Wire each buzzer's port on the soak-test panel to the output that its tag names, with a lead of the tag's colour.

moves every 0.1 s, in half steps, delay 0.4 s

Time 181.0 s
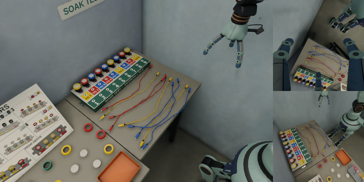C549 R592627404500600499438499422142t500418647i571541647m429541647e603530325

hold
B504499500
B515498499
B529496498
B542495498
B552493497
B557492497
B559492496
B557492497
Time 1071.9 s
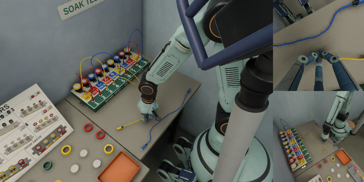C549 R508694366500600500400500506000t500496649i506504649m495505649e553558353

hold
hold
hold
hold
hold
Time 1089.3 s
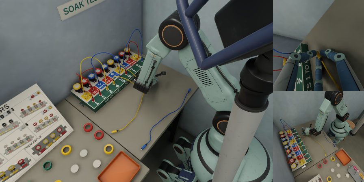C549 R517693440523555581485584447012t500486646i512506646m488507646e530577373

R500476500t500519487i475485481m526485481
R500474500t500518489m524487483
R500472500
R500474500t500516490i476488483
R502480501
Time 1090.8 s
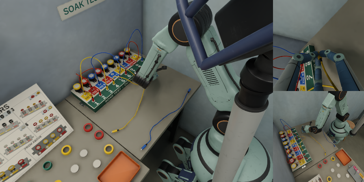C549 R517684440523555580485583447005t500492645i510505645m490505645e536571369

R487484519462494506500
R483482524460496505500
R481484523462496506500m524489483
R479488524462494506500
R479490524462494506500
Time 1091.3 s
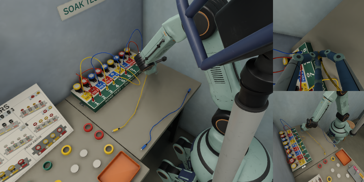C549 R515681442517578560484563424005t500492645i510505645m490505645e545565367

R479492524459494507500
R477496524459494507500
R477498524462494506500
R475498523462494506500
R477500524462496506500
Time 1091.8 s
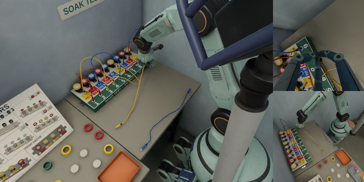C549 R510678448510595530484531406005t500492645i510505645m490505645e548567373

R477502524462496506500
R477504524462496506500
R476504526466496507500
R478504522475496504500
R481504519487498502500
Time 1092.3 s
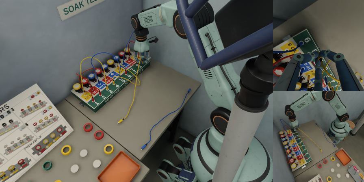C549 R503677454504600494488495401005t500492645i510505645m490505645e544578388

R483504513
R488504511t500517490i476487483m523487483
R492502506
R494502504
hold
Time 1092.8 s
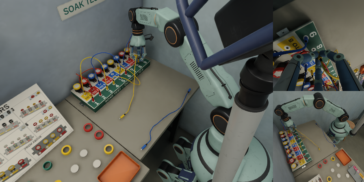C549 R497678459501596471492472404005t500492645i510505645m490505645e539597403

hold
hold
hold
hold
R500504500503500499500
R499510497504500499500
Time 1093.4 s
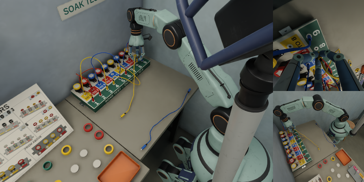C549 R495679460501596472492472404005t500492645i510505645m490505645e538601404

R497514497504500499500
R499516497504500499500
R500518500
R500518500
R500516500
R500516500
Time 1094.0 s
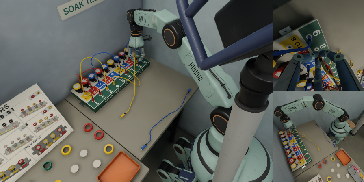C549 R495681460501597474491474404005t500492645i510505645m490505645e538600403

R500520500
R500524500
R500522500
R500522500
hold
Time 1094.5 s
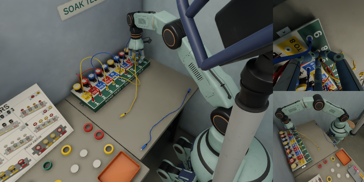C549 R495684460501597475491475403004t500493645i510506645m490505645e538600403

hold
hold
R500510500
R500506500
R501502498
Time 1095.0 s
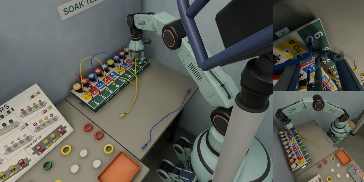C549 R495686460501597475491475403004t500493645i510506645m490505645e537601404

R501498498
R500498500
R500498500
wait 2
Rt500493498i506503499m495503499
hold
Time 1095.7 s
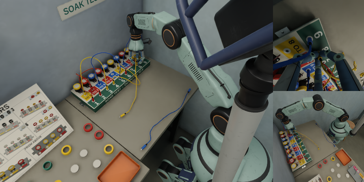C549 R495686460501597475491475404004t500492645i510505645m490505645e537601404

R500498500t500493498m494503499
Rt500490500i505504499m494503499
Rt500490503i508505501m493505501
Ri508505502m492506502
Rm494505503
Ri503502502
Rt500498502
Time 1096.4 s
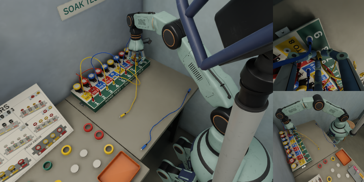C549 R495685460501597475491475403018t500484643i516508644m484507643e537600403

Rt500497503
hold
Rt500495503
R500502500502500501500t500494502
R501496498506500502500t500493501
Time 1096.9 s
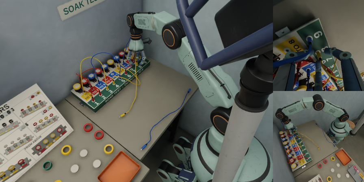C549 R495685460501597475491475403035t500477646i523513647m477513646e537600403

R501484498510500501500t500493499
R501466498515500501500t500496498
R499452497519500500500t500502499
R499446497519500500500t500504500
R501446498519500500500t500504500
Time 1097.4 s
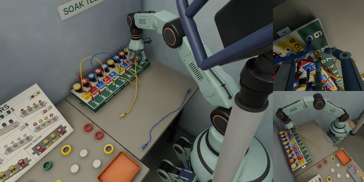C549 R495684460501598478492478403038t500472648i523513647m477513646e538598402

R501460498517500500500t500503500
R499476497513500500500
hold
hold
hold
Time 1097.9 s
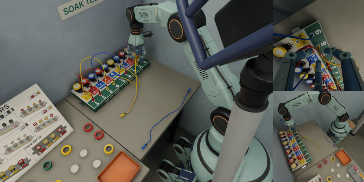C549 R495671460500600495492495400037t500474647i523513647m477513646e540585393

R500498500
R500494500
R500490500
R500488500
R500488500
R500490500
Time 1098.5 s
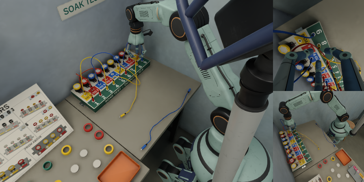C549 R495669460500600499492499400036t500475647i523513647m477513646e541582390

R500490500
R500490500
R500488500
R500488500
R500488500
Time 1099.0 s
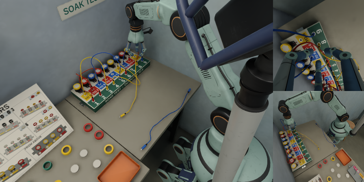C549 R495666460500600499492499400036t500475647i523513647m477513646e542581390

R500488500
R500490500
R500490500
R500488500
R500488500
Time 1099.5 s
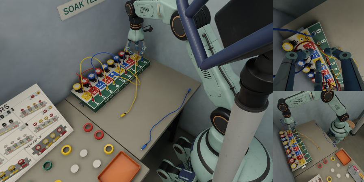C549 R495663460500600499492499400036t500475647i523513647m477513646e542581389

R502490501
R500490500
R500488500
R500488500
R500488500
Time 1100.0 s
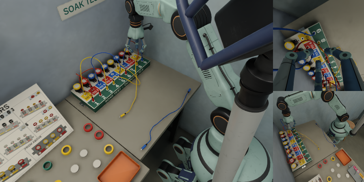C549 R495660460500600499492499400036t500475647i523513647m477513646e542580389

R500490500
R500490500
R500490500
R500488500
R500488500
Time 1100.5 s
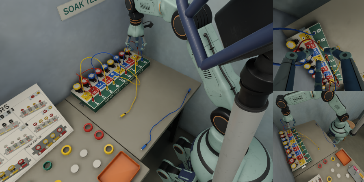C549 R495657460500600499492499400036t500475647i523513647m477513646e543580389

R500490500
R500490500
R500488500
R500488500
R499490502
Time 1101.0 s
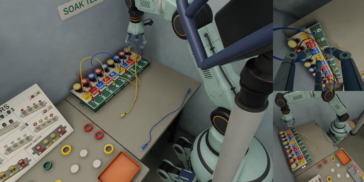C549 R495654460500600499492499400036t500475647i523513647m477513646e543579388

R499490502
R500490500
R501488498
R500488500
R500488500
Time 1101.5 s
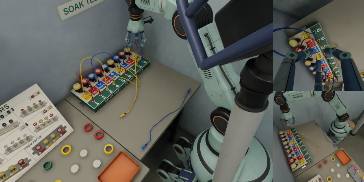C549 R495651460500600499492499400036t500475647i523513647m477513646e543579388

R500488500
R500488500
R502490501
R502490501
R500488500
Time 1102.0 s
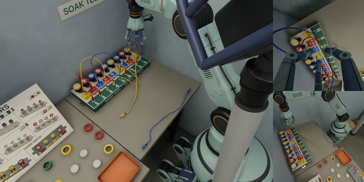C549 R495648460500600499492499400036t500475647i523513647m477513646e543579388

R500488500
R500490500
hold
hold
R501498496
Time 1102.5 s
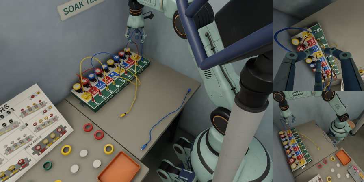C549 R495645460500600499492499400036t500475647i523513647m477513646e544578388

R503496491500502500500
R508492484500510500500
R512488479500520500500
R514486473500528500500
R515486469500536500500
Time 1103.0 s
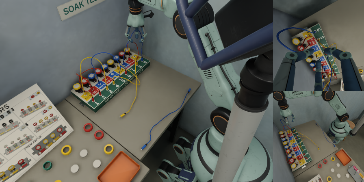C549 R495643460500600499492499400036t500475647i523513647m477513646e544578388

R515486467500538500500
R514486467500538500500
R512488466500538500500
R510490465500538500500
R508492465500538500500
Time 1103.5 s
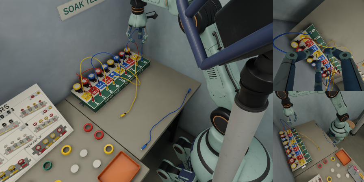C549 R498640454500600499471499404036t500475647i523513647m477513646e547572382

R508492465500538500500
R506494464500538500500
R504496463498538499500
R502500465498538499500
R500502464500538500500
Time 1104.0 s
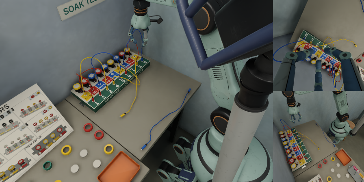C549 R501637444500600500439500421036t500475647i523513647m477513646e552565373

R498504463500536500500
R498504463500536500500
R495506465500538500500
R494506462497538501500
R493508464497538501500
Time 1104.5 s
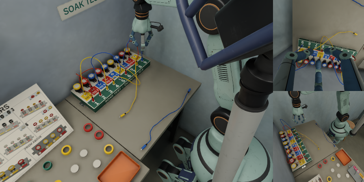C549 R502637434500600500414500448036t500475647i523513647m477513646e555561366

R493510466500538500500
R491510465500538500500
R491510465500538500500
R490512467500538500500
R491512465498538499500
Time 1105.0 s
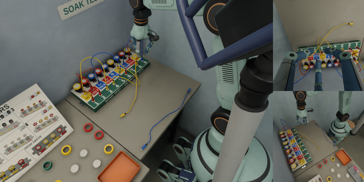C549 R501638424500600500402500482036t500475647i523513647m477513646e558558360

R491510465498538499500
R491510465499538502500
R490512467499538502500
R491512465498538499500
R490512467498538499500
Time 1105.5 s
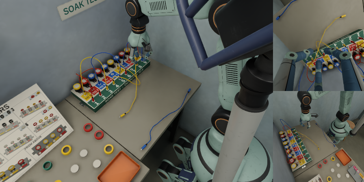C549 R499641415501600500402501517036t500475647i523513647m477513646e559556356

R490512467500538500500
R490512467500536500500
R491514465499538502500
R490516467499538502500
R491518470498538499500
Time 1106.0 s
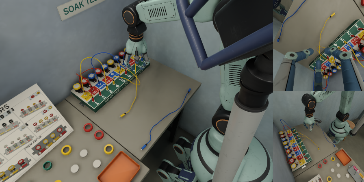C549 R496645405501600499414501552036t500475647i523513647m477513646e561555354

R490518469498538499500
R489520471499538502500
R489520471499538502500
R491522471498538499500
R490524473498538499500
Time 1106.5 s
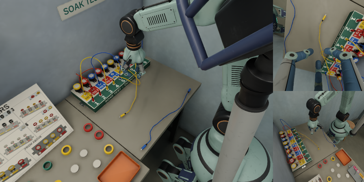C549 R493649396501600499438501578036t500475647i523513647m477513646e561555352

R489524475499538502500
R489526475499538502500
R489526475498538499500
R489528477498538499500
R491530478499538502500
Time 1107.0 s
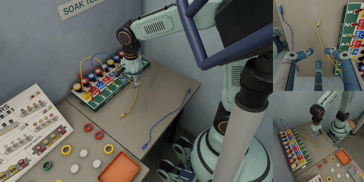C549 R490654388501600499470502595036t500475647i523513647m477513646e560555351

R492530480499536502500
R491530482500538500500
R489530482500538500500
R489530482499538502500
R491532484497538501500
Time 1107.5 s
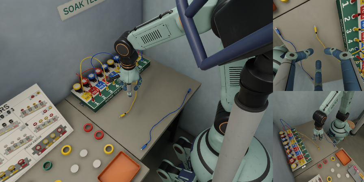C549 R488662382500600498505502600036t500475647i523513647m477513646e557556352

R493532485497538501500
R491534484500538500500
R491532484500538500500
R491532484499538502500
R491532484499536502500
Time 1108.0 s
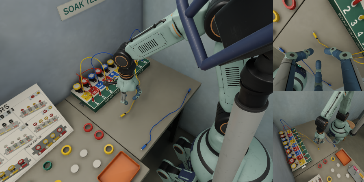C549 R485670377499600498540502591036t500475647i523513647m477513646e553558353

R491530484500532500500
R492526487500524500500
R495520490499514502500
R496512494
R499506497500500500500
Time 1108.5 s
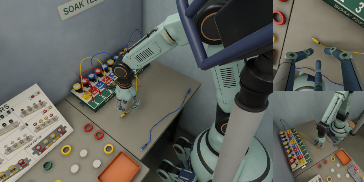C549 R483679373498600498570503571036t500475647i523513647m477513646e547560354

hold
hold
hold
hold
R492510504500498500500m501500500
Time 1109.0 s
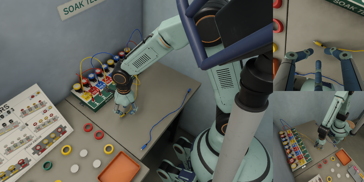C549 R481684370498600499578503562036t500475647i523513647m477513646e544562354

R485520506
R481530506500496500500
R483536507
R490532505500498500500
R497520501
R500508500500500500500
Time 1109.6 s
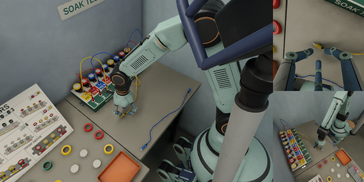C549 R479687371498600498577503563036t500475647i523513647m477513646e542563355

hold
hold
Ri499500500m501499500
hold
hold
